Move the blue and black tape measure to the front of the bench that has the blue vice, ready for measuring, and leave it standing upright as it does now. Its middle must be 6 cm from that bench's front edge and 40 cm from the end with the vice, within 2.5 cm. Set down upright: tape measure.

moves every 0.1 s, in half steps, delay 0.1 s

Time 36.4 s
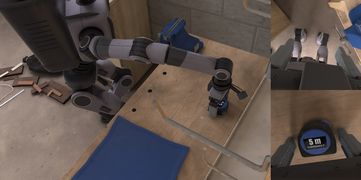C549 R547741424500600500443500418094e479678449 L498694564500600501516501401094e455651621

R500500500
R500500500500500500460
R500500500500500500460
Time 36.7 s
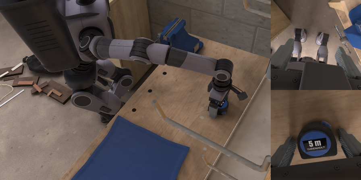C549 R547741424500600500443500418094e479678449 L498694564500600501516501401094e455651621

R500500500500500500460
R500498500500500500460
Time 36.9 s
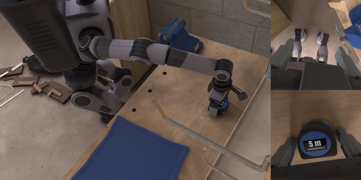C549 R547741424500600500443500418075e479678449 L498694564500600501516501401094e455651621

R500500500500500500490
R500500500500500500490
R500500500500500500490
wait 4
R497476501500498500500
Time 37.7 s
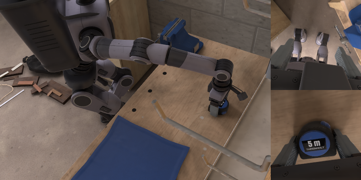C549 R547741424500600500443500418076e479678449 L498694564500600501516501401094e455651621

R492454504500492500500
R476448515498480499500
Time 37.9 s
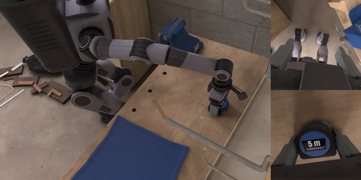C549 R546738424500600500444500417076e478675449 L498695564500600501516501401094e455651621

R455458525498470499500
R440472530500464500500
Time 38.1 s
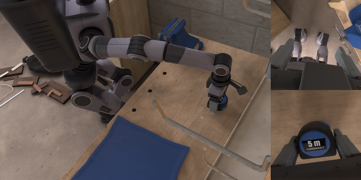C549 R543733426500600500452500413076e472668446 L498694564500600501516501401094e455651621

R436486532500464500500
R435496534500464500500
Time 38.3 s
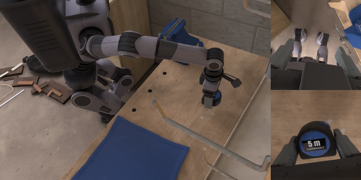C549 R536731429500600500464500407076e464662442 L498694564500600501516501401094e455651621

R435498534500464500500
R435498534499464502500
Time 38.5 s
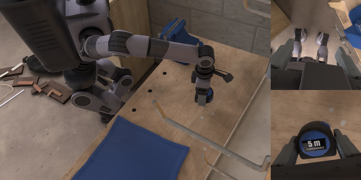C549 R529731433501600500477500403076e457658439 L498694564500600501516501401094e455651621

R435498534501464503500
R433498533501464503500
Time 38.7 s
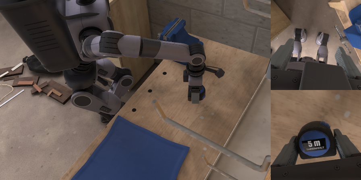C549 R521731436500600499491500400076e450656437 L498694564500600501516501401094e455651621

R433498533500464500500
R435498534500464500500
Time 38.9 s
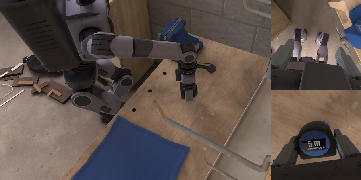C549 R514731440500600500505500400076e443655434 L498694564500600501516501401094e455651621

R436498532499464502500
R434500531499464502500
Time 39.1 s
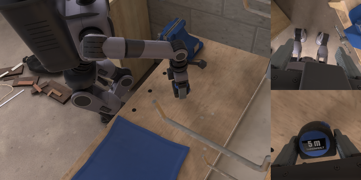C549 R507731444501600500519500402076e437655433 L498694564500600501516501401094e455651621

R437506530500466500500
R454516522500474500500
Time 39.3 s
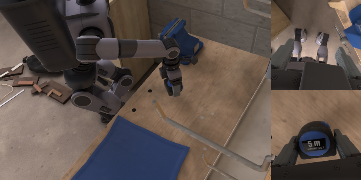C549 R500732447501600500532499405076e431655431 L498694564500600501516501401094e455651621

R472524513499484502500
R488518507501492503500
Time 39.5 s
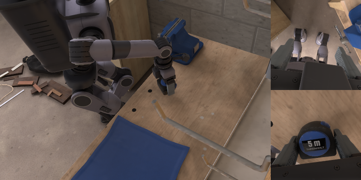C549 R495734449501600500540499408076e429656430 L498694564500600501516501401094e455651621

hold
hold
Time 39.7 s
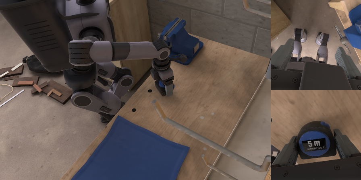C549 R494736450500600500542500409076e430656430 L498694564500600501516501401094e455651621

hold
R500512500
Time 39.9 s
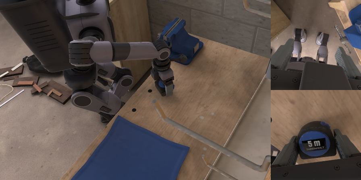C549 R494736450500600500542500409076e430656430 L498694564500600501516501401094e455651621

R500526500
R500528500
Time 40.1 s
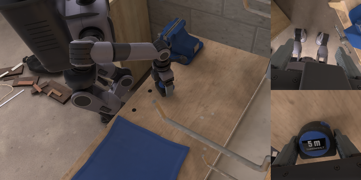C549 R494739450499600500542500409076e431657430 L498694564500600501516501401094e455651621

R500518500499500497500
R499508502
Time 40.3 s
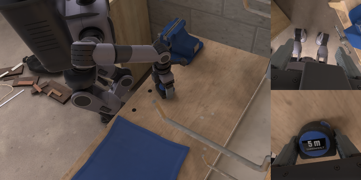C549 R494741450500600500542500409076e431658429 L498694564500600501516501401094e455651621

hold
hold
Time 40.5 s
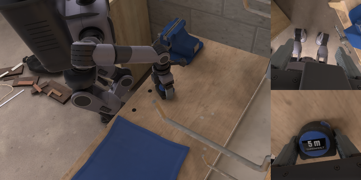C549 R494741450500600500542499409076e431658429 L498694564500600501516501401094e455651621

R500500500500500500518
hold
hold
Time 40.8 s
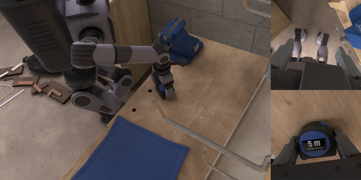C549 R494741450500600500542500409081e431658429 L498694564500600501516501401094e455651621

hold
R498498499498502503500
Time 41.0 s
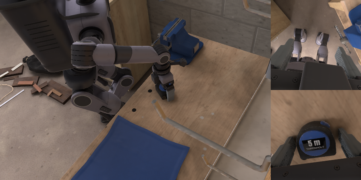C549 R494741450501600500542500409094e431658429 L498694564500600501516501401094e455651621

R495494497491502521500
R493490496485500538500
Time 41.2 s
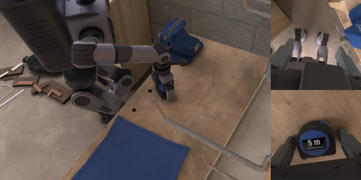C549 R494741449494600497541499409094e435657431 L498694564500600501516501401094e455651621

R494488498479500546500
R494488498478500548500e590494545
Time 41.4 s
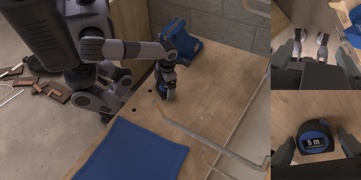C549 R493739449477597489542500409094e444655435 L498694564500600501516501401094e455651621

R496494499479500546500e586516533
R497500498479500546500e584530529
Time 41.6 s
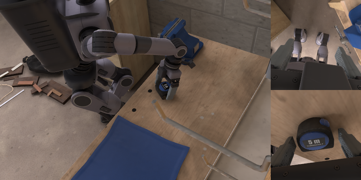C549 R493738449460590481542500409094e454656439 L498694564500600501516501401094e455651621

R495502497479500546500
R494502498481500543460
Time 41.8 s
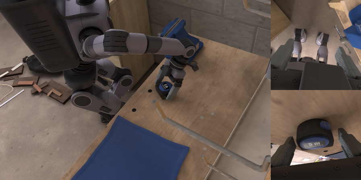C549 R492738449445579475542500409094e463659444 L498694564500600501516501401094e455651621

R497502501490500527460
R498502499496500509460
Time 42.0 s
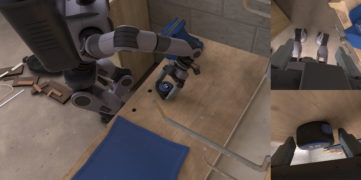C549 R492739449436571471542500409094e468661448 L498695564500600501516501401094e455651621

hold
R500500500500500500460
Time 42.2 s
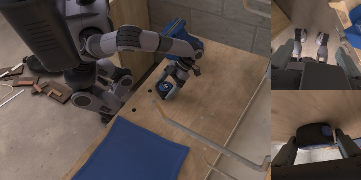C549 R492739449435571471542500409071e469661448 L498694564500600501516501401094e455651621

R502500501500500500490
R500500500500500500490
R500500500500500500490
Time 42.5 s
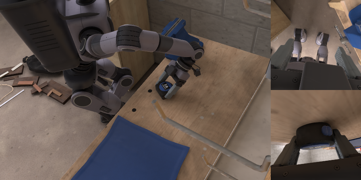C549 R492739449435571471542500409071e469661448 L498694564500600501516501401094e455651621

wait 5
Re502488516
Re506480528
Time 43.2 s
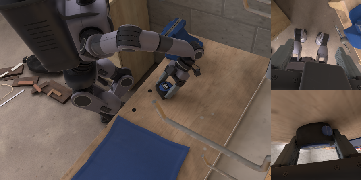C549 R492739449435571471542500409071e469660450 L498694564500600501516501401094e455651621

R500494500
R500478500
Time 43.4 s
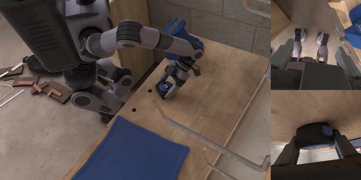C549 R492738449436571471542500409071e469658452 L498694564500600501516501401094e455651621

R500466500503492495500
R506470499510472481500
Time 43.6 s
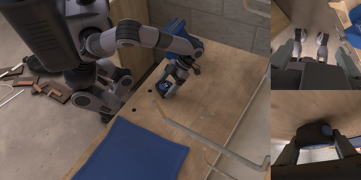C549 R492735449437572470544501410071e467656451 L498695564500600501516501401094e455651621

R509478497517456471500
R511482498521450468500
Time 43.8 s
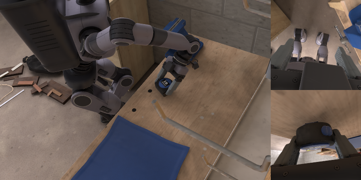C549 R493733448451580466558501419071e460653447 L498694564500600501516501401094e455651621

R512482500526448472500
R509482504529448474500
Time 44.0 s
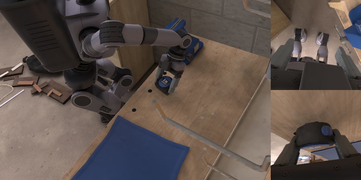C549 R494731448468588466573501432071e451652442 L498694564500600501516501401094e455651621

R507480504530450477500
R506480506532450480500
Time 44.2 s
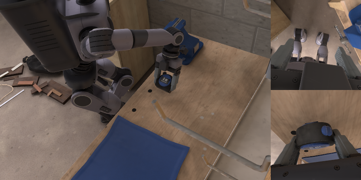C549 R495729449482594472585500448071e443655435 L498694564500600501516501401094e455651621

R502480508534448484500
R498480511537448488500
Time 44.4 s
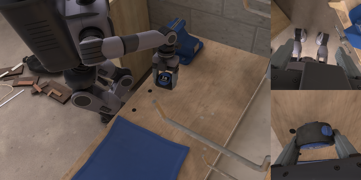C549 R495727450493598483594500466071e435661428 L498694564500600501516501401094e455651621

R495480511537448491500e453566455
R490484512539450495500e464564464
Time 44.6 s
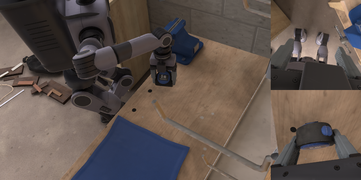C549 R495725451499600496599500485071e430669422 L498694564500600501516501401094e455651621

R484488513539450499500e475560472
R480494516538448504500e485552478
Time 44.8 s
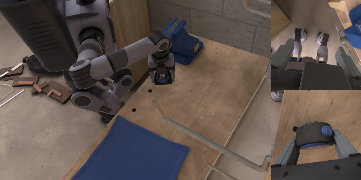C549 R493724453499599512600500504071e427675419 L498694564500600501516501401094e455651621

R477500516539448506500
R477506513537448510500
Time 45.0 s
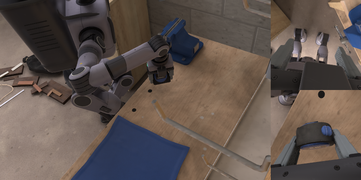C549 R491724455493596526597500524071e427681417 L498694564500600501516501401094e455651621

R479510510536448514500
R483514508536448519500e549560494
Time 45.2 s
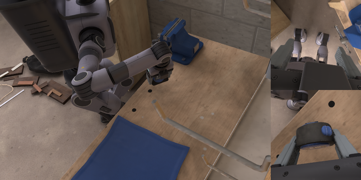C549 R488725456482591537590500543071e429686416 L498694564500600501516501401094e455651621

R485514505528452519500e549556499
R489510502519466515500e537530503
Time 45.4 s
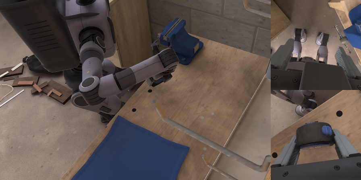C549 R487727456469585542581500559071e435692416 L498695564500600501516501401094e455651621

R493504500514478512500e523494505
R494502501511482509500
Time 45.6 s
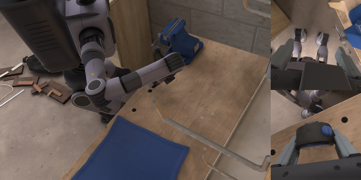C549 R486728456461581544575501566071e438692416 L498694564500600501516501401094e455651621

R496504502509482508500
R496504502511482509500e523454515
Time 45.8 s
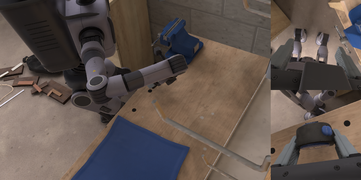C549 R485728457455578544570500571071e439688418 L498694564500600501516501401094e455651621

R497510501511480509500e524454518
R497516501509480511500e533466519
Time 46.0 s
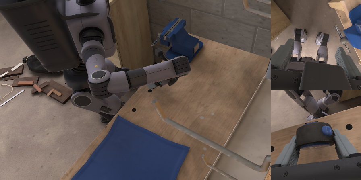C549 R485729457449574544565500576071e442683420 L498694564500600501516501401094e455651621

R497514501506486509500e523484513
R498506499e508492506
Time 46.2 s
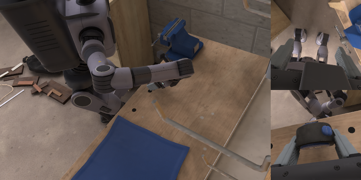C549 R485731457444571542560500580071e445681421 L498695564500600501516501401094e455651621

Re500498500
hold
